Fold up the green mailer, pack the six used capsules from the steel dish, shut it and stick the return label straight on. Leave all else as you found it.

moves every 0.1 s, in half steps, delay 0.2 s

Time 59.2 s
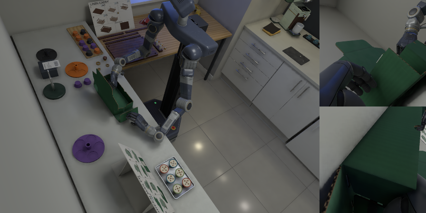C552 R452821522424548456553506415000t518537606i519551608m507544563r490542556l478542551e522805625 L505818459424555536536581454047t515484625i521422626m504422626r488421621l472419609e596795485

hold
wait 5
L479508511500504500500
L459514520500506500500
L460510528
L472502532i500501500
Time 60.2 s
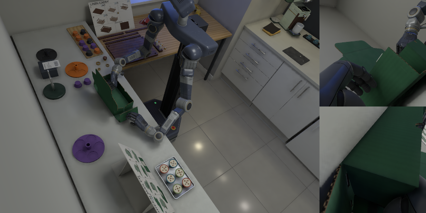C552 R452820522424547456553506415000t518538606i519550608m507544563r490542556l478542551e522805625 L502820461425554538535581453047t515484625i521422626m504422626r488421621l472419609e592794483

L486490523
L493480514
L493474509497500499500i501500500
L492472512
L488470518497500499500e510502502
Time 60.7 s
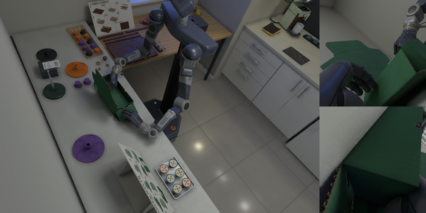C552 R452820522424547456553505415000t518538606i519550608m507544563r490542556l478542551e522805625 L496818466425555538535581453047t515484625i521423626m504422626r488421621l472419609e592796486

L486470523497500499500
L483472527495500498500
L479478533493500494500
L476486536488500492500t500497500
L475490539482500488500
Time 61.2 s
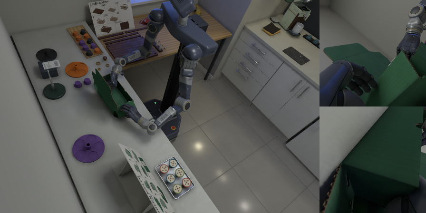C552 R452820522424547456553506415000t518538606i519550608m507544563r490542556l478542551e522805625 L492810471427558536537578450049t515486625i522423626m504422626r488421621l472419609e594797488

L474496540478500484500t501496499i499500500
L476502534474500481500
L482504525478500484500e501488482
L491504515482500488500t502497500
L496504511484500489500t502498500
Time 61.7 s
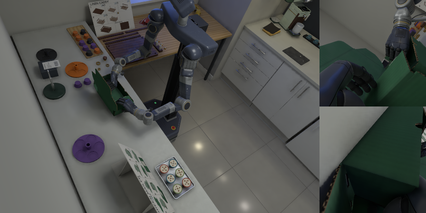C552 R452820522424547456553505415000t518537606i519551608m507544563r490542556l478542551e522805625 L486810480437574523548560436047t514484624i521422626m504422626r488421621l472419609e594796486

L494504511484500489500
L494508511480500485500i501500500
L494512511474500481500
L495512509472500480500t501499501
L497512508474500481500t501500501
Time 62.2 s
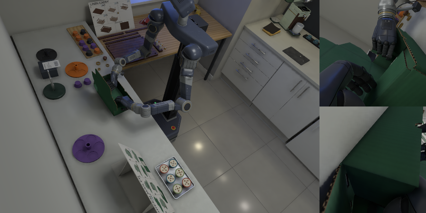C552 R452820522424547456553505415000t518537606i519551608m507544563r490542556l478542551e522805625 L485812482447585509555541427046t515483624i521422626m504422626r488421621l472419609e593793481

L498508505484500489500
hold
hold
L503500501497500499500t500499500m500505500r500504500l500504500
L502502499494500496500t499499500m500506500r500505500l500505500e499490487
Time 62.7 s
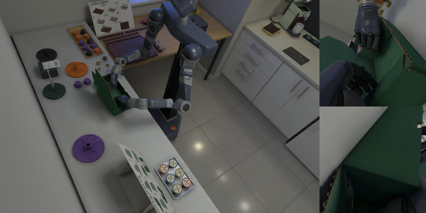C552 R452820522424547456553505415000t518537606i519551608m507544563r490542556l478542551e522805625 L484815482457590495558524422047t516484625i521422626m504422626r488421621l472419609e591791478

L502506499488500492500m500506500r500505500l500505500
L502510499484500489500m500506500r500505500l500505500
L502512499484500494500t500492499i499504500m500503499r500505500l500505500
L506512498485500500500m500502499r500503500
L507510497485498506500m500501499
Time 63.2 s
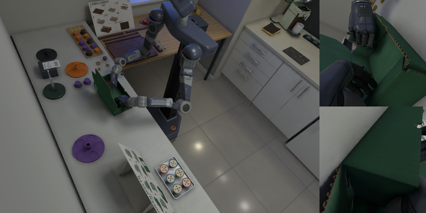C552 R452820522424547456553505415000t518537606i519551608m507544563r490542556l478542551e522805625 L485816482462592487559513420043t515483625i521422626m504429626r488428621l472427609e591788475

L507510497486498513500t500495499i500505499m500504499r500503500l501503500
L507510497487498516500t500496499m500505499
L507508497487498516500i500505499r500503500l500503500
L507508497485498515500t500498500i500505500r500502500l500502500
L507508497485498515500t500498500
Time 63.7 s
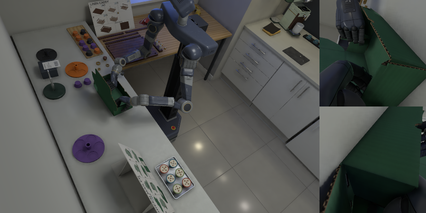C552 R452820522424547456553505415000t518537606i519551608m507544563r490542556l478542551e522805625 L486819481454585475559508420030t515474623i521426625m504431625r488433621l473431609e597794482

L507504497484498513500m500503500r500501500
L506502498483498512500t500497499i500505499m500504499
Lt500495499i500507499m500505499r500502500l500502500
Lt501495499i500507499m500505499
R500500500500500500500 L500500500500500500500t501494499i500508499m500505499
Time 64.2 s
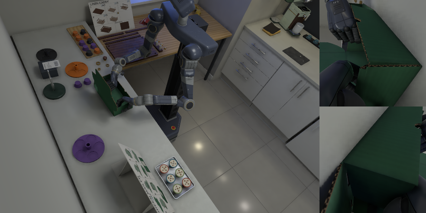C552 R452820522424547456553505415000t518537607i519551608m507544563r490542556l478542551e522805625 L487820480444574463560504420026t515471623i521428625m504432625r488435621l473433609e601798491

Lt501493499i500508499m500506499r500501500l500501500
R501500502 Lt501491498i500508498r500502500l500502500
Lt501489497i500509498m500506498
Lt501487497i500510498r500502500l500502500
Lt501486496m501506498
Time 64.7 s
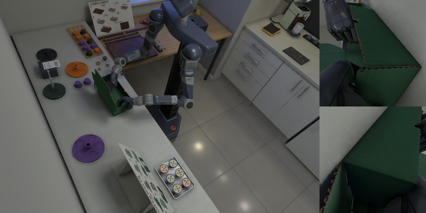C552 R452820522424548456553505415000t518537607i519551608m507544563r490542556l478542551e522805625 L486820480444574463560504420022t515470623i521430625m504435626r488438621l472436609e601798491

L504500500498500501500t502485496i499511498m501507498
L506500498490500507500t502484495i499512497m501508498r500501500l500501500
L507500497484500509500t502484495i499513497m500509497r500502500
L507500497488500507500t502483494i500514496m500510496l500501500
L504500498496500506500t502482493i500515496l500501500
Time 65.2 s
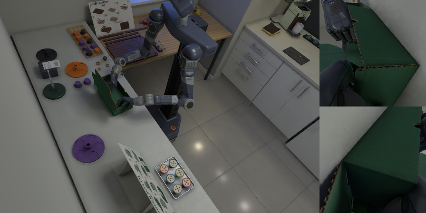C552 R452820522424548456553505415000t518537607i519551608m507544563r490542556l478542551e522805625 L487820480442570459559502420019t515467623i521431626m504435626r488439622l472438609e603799495

L500500496509500511500t502481493m500510496
L497500493520498515500t502480493i499515496
L499502492525498518500t503479492i499516495m501511496r500504498l500501500
L502504495526500519500t505478491r500506498
L503506497524500520500t506477491m501512496
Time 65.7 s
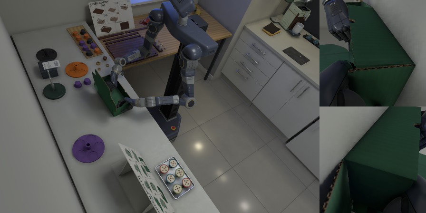C552 R452820522424548456553505415000t518537607i519551608m507544563r490542556l478542551e522805625 L487820479435567463559513420017t513466623i522433625m503436626r487438622l472439609e605801499

L503508497522498516500t507476491r501508497l501502500
Lt508475490m500513495r501509496l501504499
Lt510474489m500513494r501510496
hold
L500506496503500503500t511472488i498513496m500514494
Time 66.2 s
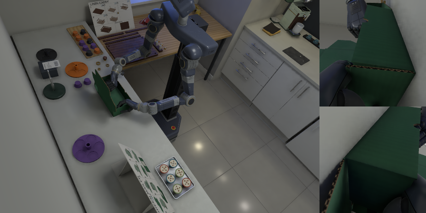C552 R452820522424548456553505415000t518537607i519551608m507544563r490542556l478542551e521805625 L487820479427563473556533424015t511466622i522436625m504436627r487436623l472436610e605802504

Lt512471487i498514495
hold
Lt513470486m501514493l500506499
L501512497t513476490i500511497m501512494r501509497l500505499
L501520497t513481493i500508498m501511495
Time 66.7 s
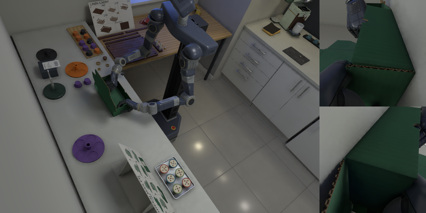C552 R452820522424548456553505415000t518537607i519551608m507544563r490542556l478542551e521805625 L487820479427563473556532424015t511466622i520436625m503436627r487436623l472436610e605802503

L501526497t513484495i500506499m500510496r501508497l500506499
L500532496t506487497i500508498m500508497r501506498l501505499
L500536496t506489497i500507498r501505498
L500540496t506490498i500506498
L500542496t506491498i500505498m501507497l502505499
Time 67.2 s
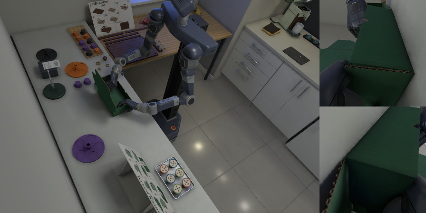C552 R452820522424548456553505415000t518537607i519551609m507544563r490542556l478542551e521805625 L487821479427563474556534425015t509466622i521437625m503436627r487435623l471435610e605802504

L500544496t507492499i500504499r500504498l502504499
L499544494i500503499
L499540494494502501500t507493499l502504499
L498528496482502495500r501503499l502503499e502498495
L497516497473504488500i500501500e506492478
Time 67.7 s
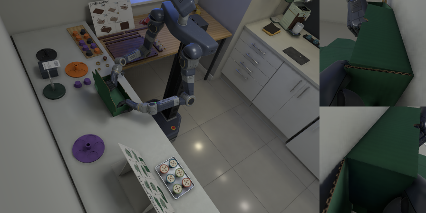C552 R452820522424548456553505415000t518537607i519551609m507544563r490542556l478542551e521805625 L487822479429565473558532425013t509467623i521439624m504437626r487435622l471434610e605802503

L496510500470504485500t506493499i500502500r500502499
L494508502471502489500m500506499l501501500
L495506504481500495500i500504499
Lt502494498
Li500503499m500504499
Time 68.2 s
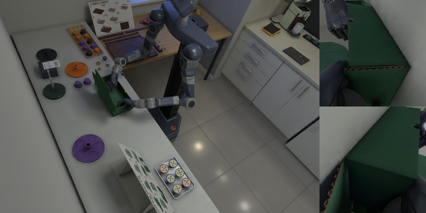C552 R452820522424548456553505415000t518537607i519551608m507544563r490542556l478542551e522805625 L487822478438568460560507420011t513465623i521439624m504439625r487437621l473436609e605800496

hold
L499508498503502501500t502488496i500505498m500504498l500501500
L496506491513506510500t503476490i499511496m501508497r501502500
L495502483523508518500t505466482i499517493m501511495r501503499l500502500
L497502484529506522500t506466482r501503499l500502500
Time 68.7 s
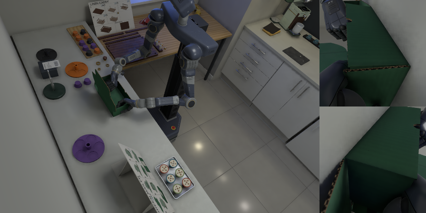C552 R452820522424548456553505415000t518537607i519551608m507544563r490542556l478542551e522805625 L486822478435567464558513419010t513465623i521440624m504440625r487438621l472437609e605799495

L502502490527502521500t506466482m500512495r500504499l500503499
L502502495516502517500i500512495r500504499
L500502496505502511500
L501502497r500506498
Li499510496
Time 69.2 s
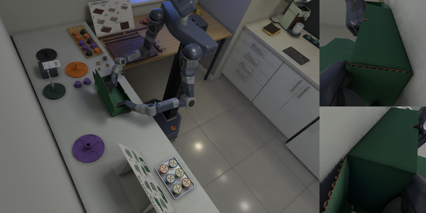C552 R452820522424548456553505415000t518537607i519551608m507544563r490542556l478542551e522805625 L486821477428565476555532423006t510464622i521445623m504441625r488437621l473433610e604800497

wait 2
L501506497t508468484i499508496m501510495l499506499
L501512497t507475489i500505498m501508496r500505499
L503518497t507479492i500502499m501507497r500504499
L503524497t506482494i500501500m500506498l498505499
L503530497t506484495i500503499m500506497r500503499l500504499
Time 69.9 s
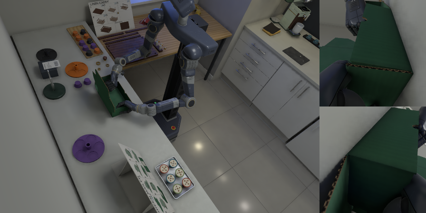C552 R452820522424548456553505415000t518537607i519551608m507544563r490542556l478542551e521805625 L486822477428566476555532423007t510464622i521444623m504441626r487437622l473433610e604800497

L503534497t506486495i500503499m500506497
L503536497t506487496i500502499l500503500
L503538497t506488497i500501500m500505498r500503499l499502500
Lt506489497
L503536497503504507500i500499500l499503499e498510520
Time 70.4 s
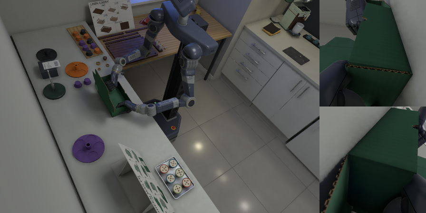C552 R452820522424548456553505415000t518537607i519551609m507544563r490542556l478542551e521805625 L486822477429566475555531423006t510464622i521445623m504442625r487437622l473432610e604800497

L502524499494504501500t506490497e502502506
L500510500484502494500l499502500e503496492
L499506503478502490500i500501500
L498504505470504491500m500506498
L498502505479502496500t505492498i500503499r501501500l500501500
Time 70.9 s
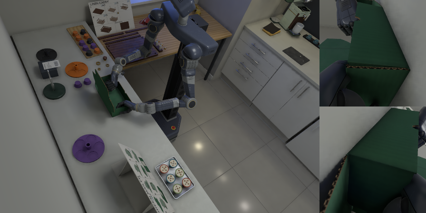C552 R452820522424548456553505415000t518537607i519551608m507544563r490542556l478542551e522805625 L486822476435569469557519420005t511462622i521443623m504441626r487437621l473433609e605797491

Lt504492498l500501500
hold
hold
R498500501t501512493i502489492 L493508499487506495500
R498498501t499500500i500499500 L486510493477510486500
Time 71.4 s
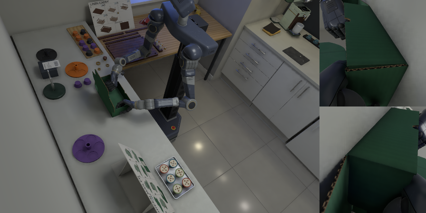C552 R452820522424548456553505415000t518537607i519551608m507544563r490542556l478542551e522805625 L486822476437568462557507418005t512463623i521443624m504442626r488438621l473435609e605797490

Rt500498500i500501500 L487512495473506483500t502491497r500501500l500501500
R500496500t500497500i499503501 L493516499471502484500
Rt500496499i499504500 L499516503471500484500
R503490501t500493499i499511499m500499503r500499502l500499501 L499514503473500483500
R507460501t499486500i498517499m500499505r501497503l500500503 L498512501482500488500
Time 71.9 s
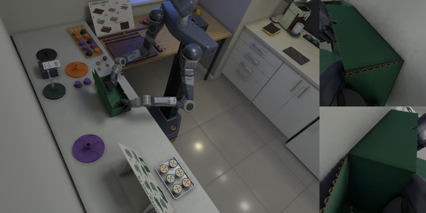C552 R452820522424548456552506415000t518534607i519553609m507544563r490542556l478542551e521805625 L484823475443566451552483416005t512463623i521442624m503443625r488439621l473436609e599793483

R509428505t499489501i498515499m500500506r500499506l500499504 L500512500t501491497i500506498m501502499r500501500l500501500
R509416511501500493500t499495500m500500506r500500504
R507420517504502483500m500500506r500500503l501498504
R501444522506502473500r500500502
R496468526507502466500r500500502l501499503
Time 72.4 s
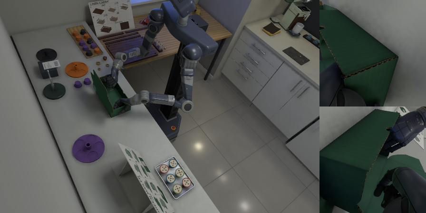C552 R454804524426551456553504415021t517522607i517571608m507543571r490541562l478541555e513803626 L484823475446564445550472418006t512463623i521440624m504443625r488440621l473437609e597793481

R494480527506504463500r500500502
R493484525506504463500r500500502
R493486525508504464500r500500502l500500501
R493486525508504464500 Lt500491497i500507498m500502500r500501500l500501500
R492486527508502462500
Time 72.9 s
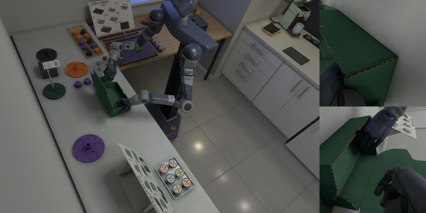C552 R453797531445575462549493413020t517522606i517572608m507543574r490540565l479539559e498796628 L484823475446564445550472418006t512463623i521440624m504443625r488440621l473437609e597793481

R492488527506502463500
R491488525506504465500
R493488525508504464500
R491488525508504464500e465472504
R491488525508504464500e469472505 Lt499491497r500501500l500501500
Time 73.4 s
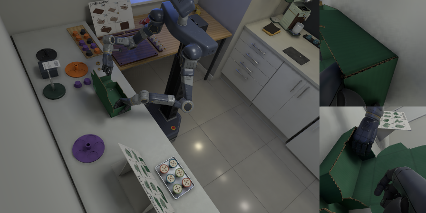C552 R452794539473592470542483411020t517522606i517572608m507543574r490540566l479539560e489789629 L484823475446564445550472418006t512463623i521440624m504443625r488441621l473438609e597793481

R491488525508502464500e474476500
R493490525506502465500e478478499
R493490525506504463500
R491490525508504462500
R491492525508504464500
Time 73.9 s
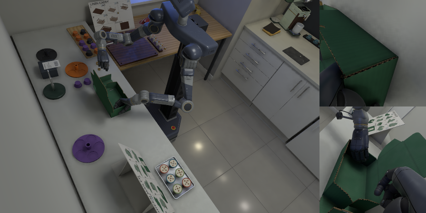C552 R451791546506597477532476408020t517522606i517572608m507543574r490540566l479539560e482783629 L484823475446564445550472418006t512463623i521440624m504443625r488442621l473439609e597793481

R492492523507504466500
R496494515505502481500
hold
hold
R502500499500500500500
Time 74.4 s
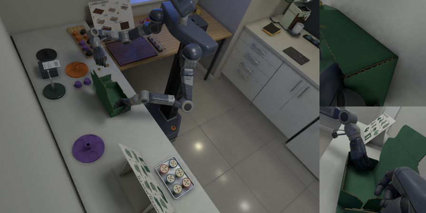C552 R450789552531593482523474406020t517522606i517572608m507543574r490540566l479539560e479780629 L484823475447564445550472418006t512463623i521440624m504443625r488442621l473439609e597793481

hold
Rt501498504i500504506m499500505r500500501
Rt501490513i500514514m499503521r500498512l501499504
Rt501478517i501526516m498524542r498512541l501500525
Rt500471511i504527508m498555543r497546553l497523545
Rt500477503i505516501m499551526r497564538l491558538 Lt498491497m500501500r500501500l500501500
Rt497488499i503506499m500536507r499551512l493558516
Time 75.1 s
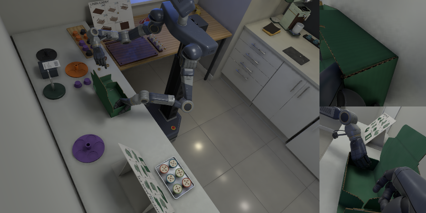C552 R450789552531593482523474406055t518505623i517595625m504556610r489543598l480537578e479780629 L484823475446564445550472418006t512463623i521440624m504443625r488442621l473439609e597793481

Rm500516500l496539496
Rr501509498l500515494
Rl500506497
R504502505498502501500t500511502i500490502m500494500r500495500l501496502 L500510500497500499500
R519508518493510505500t500517501i500484501m500488500r500488500l501490505 L497510499497506499500
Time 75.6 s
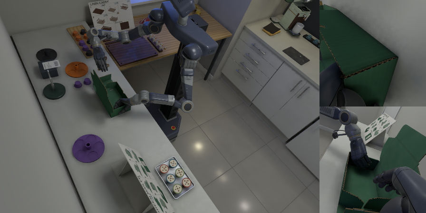C552 R450789552531593482523474406096t515488623i521605624m504606625r488606622l472602603e479780629 L484823475447564445550472418007t511463623i521440624m504443626r488443621l473439609e597793481

R531512530490518511500t500515501m500488500r500488500l500491504 L496510500497514499500
R536512537486520513500t500511500i500490500m500488500r500489500l500491503 L494510501497518499500
R536514537486520513500t500512500i500488500m500488500r500488500l500490502 L494512501498518501500
R535514535488520512500t500506500i500489500m500488500r500488500l500492501e589552514 L496512500498518501500
R534516533488520512500t500504500i500496500m500494500r500490500l500494500e592548502 L496512500499518498500
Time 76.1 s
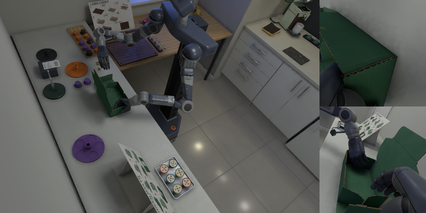C552 R456792559521593470513467407066t515507625i521587626m504590625r488590622l472590608e496793635 L482823475442564450542471414007t511464623i521441624m504443626r488443621l473439609e596790477

R531518530485518511500t500503500i500498500m500495500r500495500l500496500e598544484 L494512501500520500500
R526520524483516512500m500496500l500497500e597540467 L494512501498520501500
R521524519481514512500t500501500i500498500m500499500r500499500e591532454 L494512501498520501500e491486484
R515528515480512513500t501509499i500494499m500497499 L494512501498520501500e491486484
R510530509480510513500t500501500i501500500m500499500 L494512501498520501500
